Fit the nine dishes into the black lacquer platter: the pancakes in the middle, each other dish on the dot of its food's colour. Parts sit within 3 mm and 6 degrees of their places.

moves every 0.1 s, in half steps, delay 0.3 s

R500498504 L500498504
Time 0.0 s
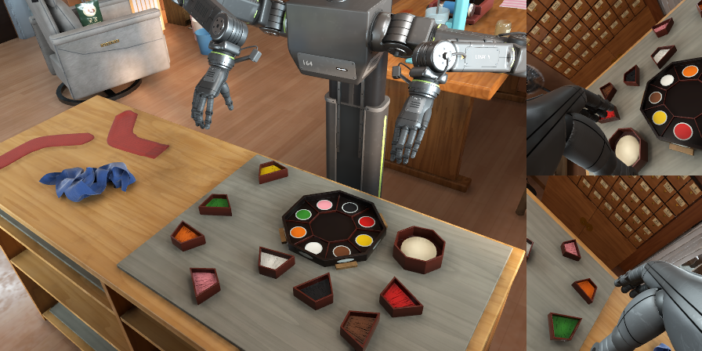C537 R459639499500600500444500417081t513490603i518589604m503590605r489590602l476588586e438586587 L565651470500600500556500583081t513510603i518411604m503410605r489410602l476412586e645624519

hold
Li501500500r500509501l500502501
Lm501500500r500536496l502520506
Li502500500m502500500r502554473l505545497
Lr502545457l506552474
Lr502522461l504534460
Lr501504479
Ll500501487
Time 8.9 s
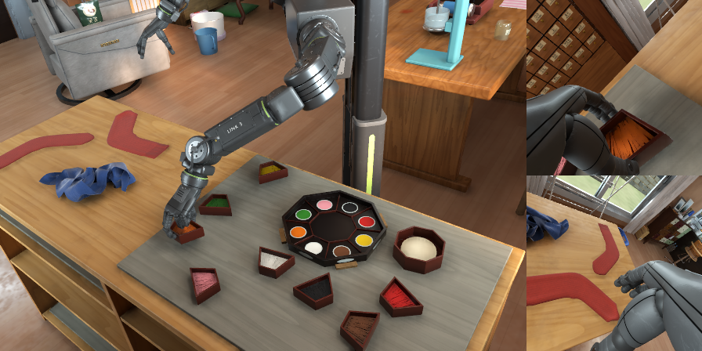C537 R398639611500600500401500489081t513490603i518589604m503590605r489590602l476588586e453586683 L432691461500600500567500574052t513492605i520427606m505428605r492466552l482467547e516613481

L588492504498414498500
L584498504500416498500r500499498l500499499
L594498504500408498500e477412511
L610496501500394498500e461372522
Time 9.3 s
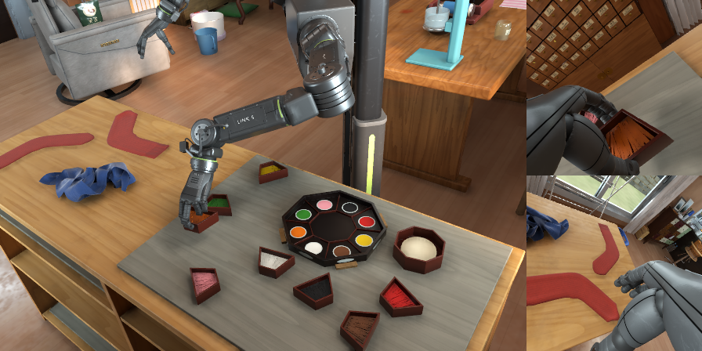C537 R398639611500600500401500489081t513490603i518589604m503590605r489590602l476588586e453586683 L443685461499600500535500594052t513492605i520427606m505427605r492467549l482466544e525618480

L626492496498384498500e455366532
L630492498498380496500e454384538
L628494500498380496500r500499499l500500499e450400542
L624496500500380496500e446412547
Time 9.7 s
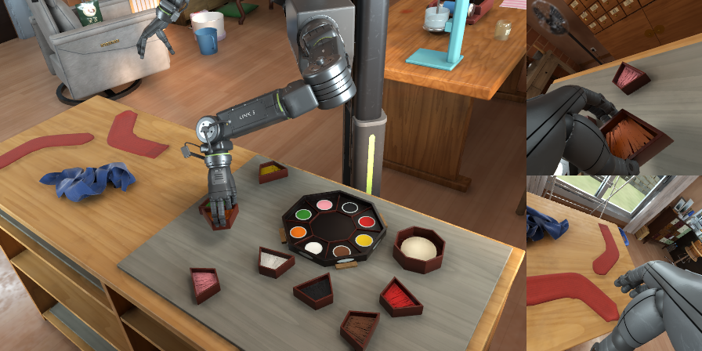C537 R398639610500600500401500490081t513490603i518589604m503590605r489590602l476588586e453586683 L459685462499600501481499598052t513492605i520427606m506427605r492466548l482465543e524609481

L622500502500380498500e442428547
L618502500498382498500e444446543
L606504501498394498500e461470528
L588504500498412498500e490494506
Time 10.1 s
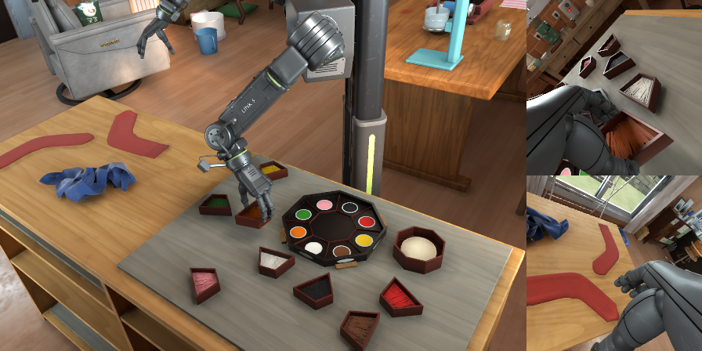C537 R398639611500600500401500489081t513490603i518589604m503590605r489590602l476588586e453586683 L481685462500600501421500562052t513492605i520427606m506427605r492465547l482465543e517591488

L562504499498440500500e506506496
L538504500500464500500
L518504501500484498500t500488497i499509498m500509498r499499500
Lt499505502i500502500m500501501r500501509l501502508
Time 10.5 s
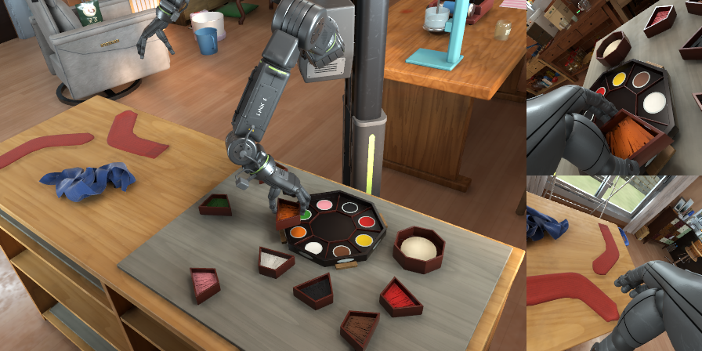C537 R398639611500600500401500489081t513490603i518589604m503590605r489590602l476588586e453586683 L499686463500600500400500502052t513492605i520427606m506427605r492465547l482465542e511583493

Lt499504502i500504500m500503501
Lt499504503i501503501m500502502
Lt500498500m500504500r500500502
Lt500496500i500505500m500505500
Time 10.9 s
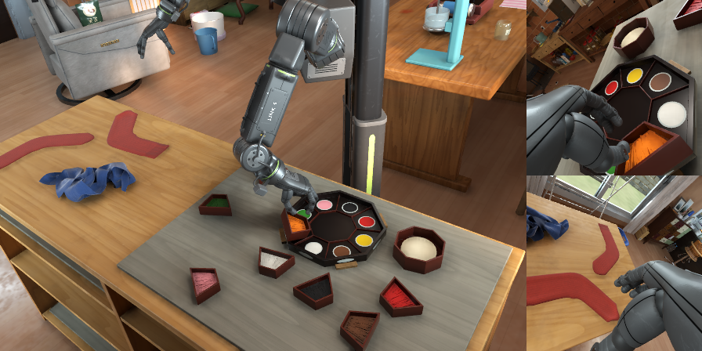C537 R398639610500600500401500489081t513490603i518589604m503590605r489590602l476588586e453586683 L504687462501600500401501486020t513472602i519440605m505440604r492465548l482466544e512585492

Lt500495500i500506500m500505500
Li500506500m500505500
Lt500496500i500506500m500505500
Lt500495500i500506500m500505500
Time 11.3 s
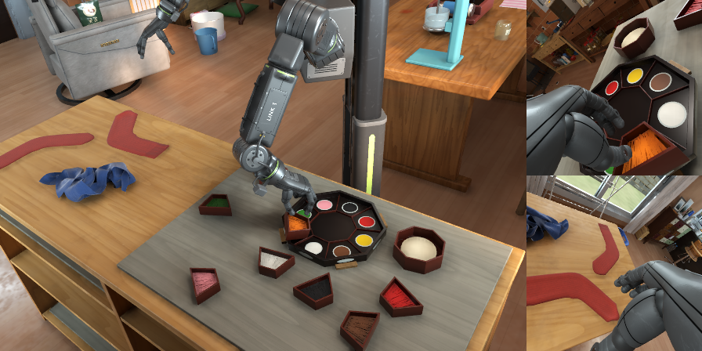C537 R398639611500600500401500489081t513490603i518589604m503590605r489590602l476588586e453586683 L504687462501600500401501486020t513475604i520443606m505443605r492466555l482467550e512585492

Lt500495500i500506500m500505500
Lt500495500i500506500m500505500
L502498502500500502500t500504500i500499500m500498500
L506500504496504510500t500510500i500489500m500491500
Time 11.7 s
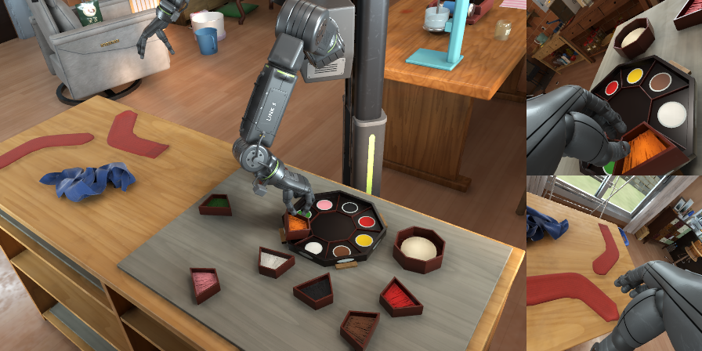C537 R398639611500600500401500489081t513490603i518589604m503590605r489590602l476588586e453586683 L504687462501600500401501486008t513471605i520450606m505449605r492466555l482467550e512585492

L508502504495508518500t500516500i500485500m500485500
L512502501491512526500t500518500i500484500m500483500
L514502501492514532500t500519500i500481500m500482500
L514502501492512534500t500519500i500480500m500482500
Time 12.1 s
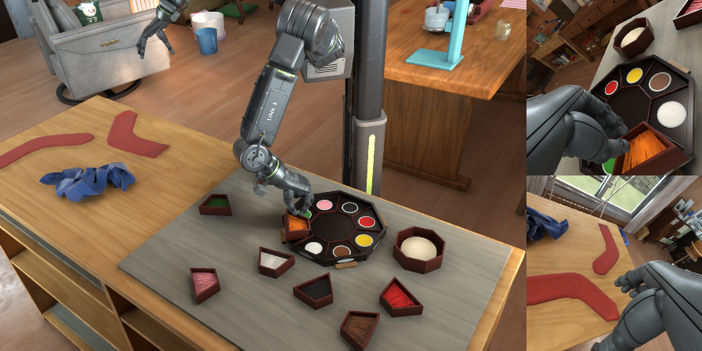C537 R398639611500600500401500489081t513490603i518589604m503590605r489590602l476588586e453586683 L504687462499600500401499487008t513471605i520452606m505449605r492466555l482467550e513584492

L512502503494512532500
L510502502495510524500i500492499
L508502502497508518500
hold
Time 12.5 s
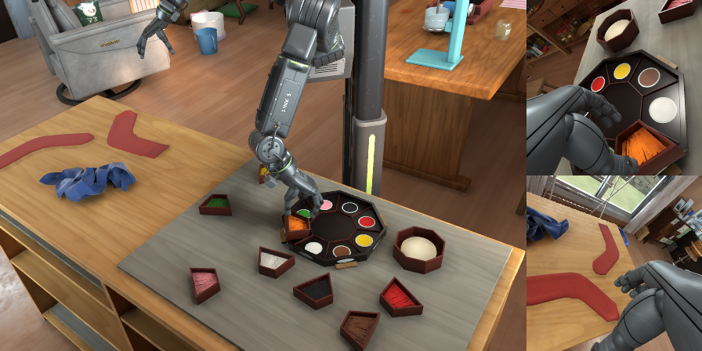C537 R398639611500600500401500489081t513490603i518589604m503590605r489590602l476588586e453586683 L505688462481598496402481495052t513493605i520429606m505428606r492466555l482467550e519579494

hold
hold
hold
L500508502
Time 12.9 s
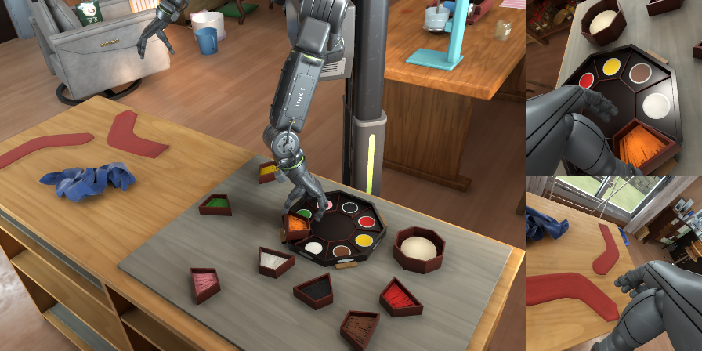C537 R398639611500600500401500489081t513490603i518589604m503590605r489590602l476588586e453586683 L506689462469595494405469500067t513500605i520421605m505421605r492466555l482467550e524577495

L496518502498498500500
L492528502
L492530502498498500500t500499500i500504500m500503500
L492526502498498500500t500497500i500506500m500505500
L496518502
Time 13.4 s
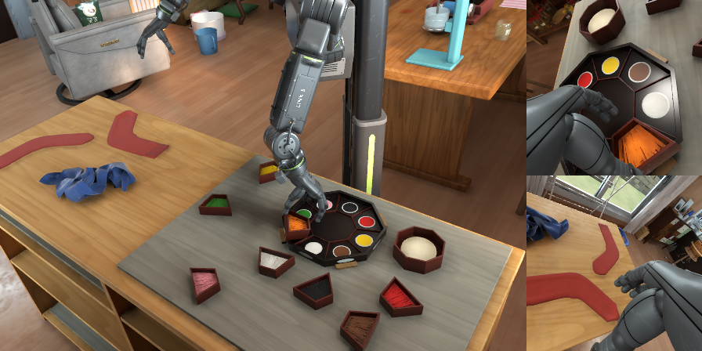C537 R398639611500600500401500489081t513490603i518589604m503590605r489590602l476588586e453586683 L505690462469595494405469500067t513500605i520421605m505421605r492466555l482467550e524578494

L498510502t500497500i500506500m500505500
L500504502498500500500t500497500i500506500m500505500
L502500502i500506500m500505500
Lt500500499i499500500m500505500
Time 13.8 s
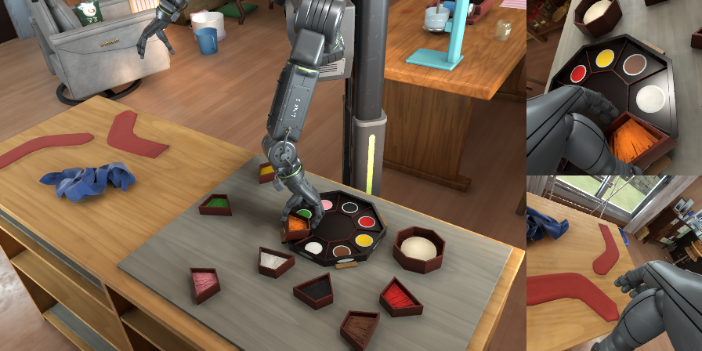C537 R398639610500600500401500489081t513490603i518589604m503590605r489590602l476588586e453586683 L504695462469595493405469499060t513498605i520426605m505425605r492466555l482467550e521581492

Lt500499500i499501500m500501500
Lt500491500i499504500m500503499r500500499l500500499
L502494502t500484500i500508500m500505499r500500497l500500498
L500488502500498498500t500483499i500509499m500507498
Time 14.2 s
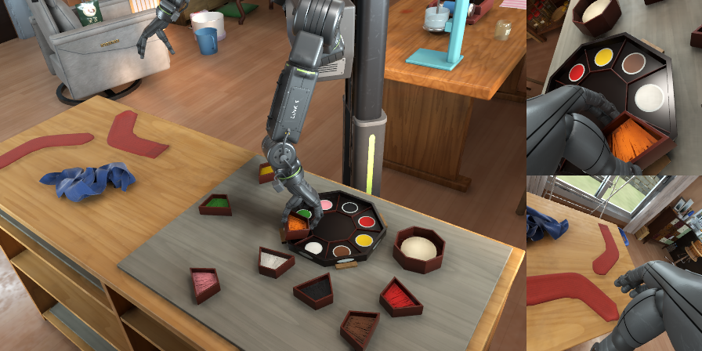C537 R398639611500600500401500489081t513490603i518589604m503590605r489590602l476588586e453586683 L504696462469595492405469500055t513497605i520430605m505430606r492466555l482467550e520582492

L500482502502496490500t501482499i500510499m500509498l501500498
L500476504503494482500i499510499r500500498l501500498
L498474504505490472500r500500498
L498472504506486464500r500500498l500500498
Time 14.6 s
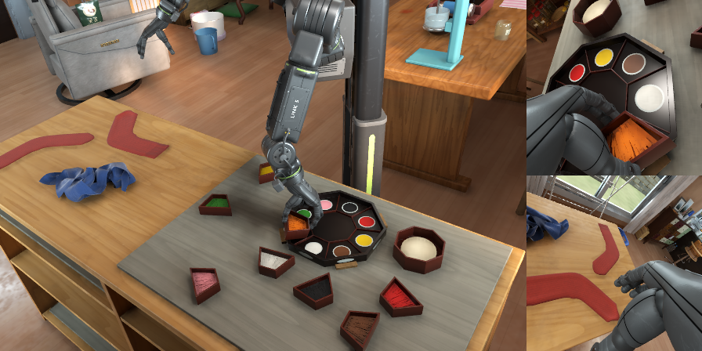C537 R398639610500600500401500489081t513490603i518589604m503590605r489590602l476588586e453586683 L504695462469595492405469499053t513495605i520430605m505430605r492466553l482467549e520582492

L498474504508486464500
L498478506508486468500r500500498l500500498
L500486504507490478500
L502490504503494486500
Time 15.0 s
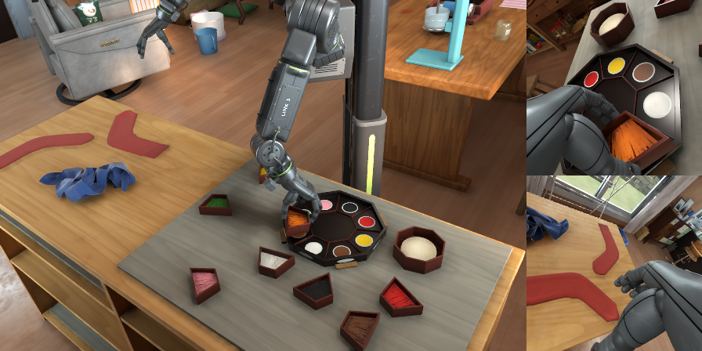C537 R398639611500600500401500489081t513490603i518589604m503590605r489590602l476588586e453586683 L504691462484599493402484493052t513495605i520431605m506431605r492466551l483467547e517582492

L502494502502498492500r499499498l500499498
hold
hold
hold
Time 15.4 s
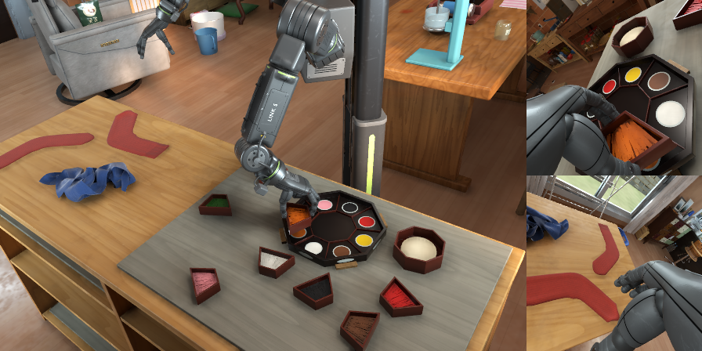C537 R398639610500600500401500489081t513490603i518589604m503590605r489590602l476588586e453586683 L504689463501600497401500486052t513495605i520431605m506431605r492466549l483467545e513585492

L504504504498498500500e490502500
L506512504
L504518504496498500500
L504522504
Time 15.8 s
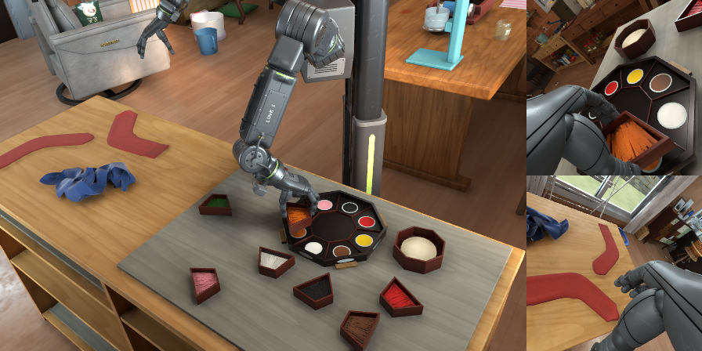C537 R398639611500600500401500489081t513490603i518589604m503590605r489590602l476588586e453586683 L504688463502600498401502486052t513495605i520431605m506431605r491465548l482466543e512585491

L502524502t502482499r500499499l500499500
L500522502
L498518502
L498514502
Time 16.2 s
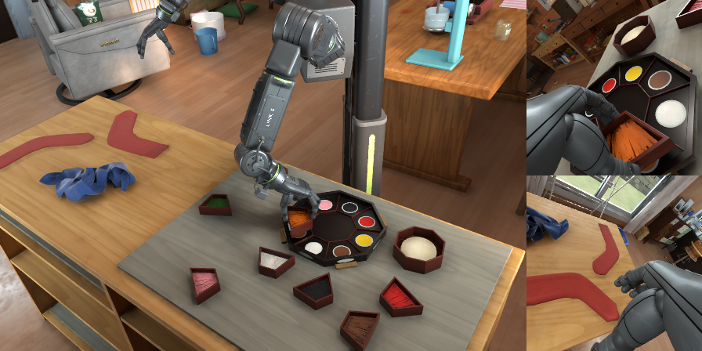C537 R398639611500600500401500489081t513490603i518589604m503590605r489590602l476588586e453586683 L504692463503600496401502485052t513495605i520431605m506431605r491465548l482466543e510587491

L500514502
L500512502t501487499i499507499m500506499
L502510502t500496500i500502500m500502500
L502506502t500501500i500499500m500499500
